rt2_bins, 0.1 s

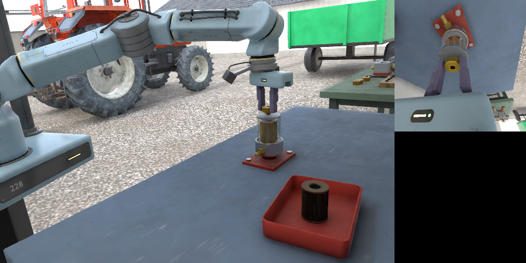R 690 294 144, -1 0 -100, -84 54 1, 28. Base. Camera 850 -453 324, -41 86 -30, 91 40 -9

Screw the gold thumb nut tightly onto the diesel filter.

0 130 130 128 128 128 88 255 128 128 128
